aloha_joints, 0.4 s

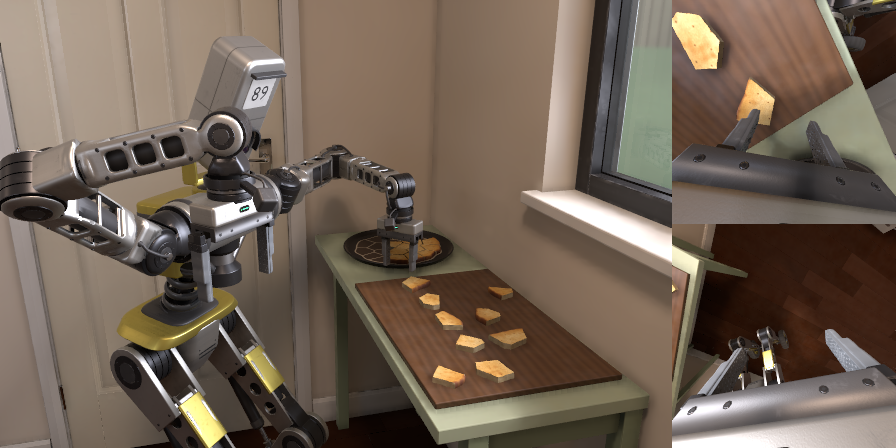R joints -12 125 35 98 -52 102 -146, 357 -345 318, 0 0 -100, -13 -99 0, 110. L joints 62 95 -64 126 -89 87 -67, 303 390 70, 1 0 -100, -99 13 -1, 66. Torso joints 274. Base. Camera 863 -972 650, -46 83 -31, 88 48 -2
[1.085, 1.663, -1.109, 2.193, -1.553, 1.525, -1.162, 0.60, -0.203, 2.186, 0.617, 1.711, -0.904, 1.788, -2.541, 1.00, 0.274, 0.000, 0.000, 0.000]

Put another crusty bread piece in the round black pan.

[1.086, 1.668, -1.109, 2.198, -1.551, 1.523, -1.162, 0.60, -0.196, 2.183, 0.616, 1.716, -0.903, 1.792, -2.538, 1.00, 0.274, 0.050, 0.000, 0.001]
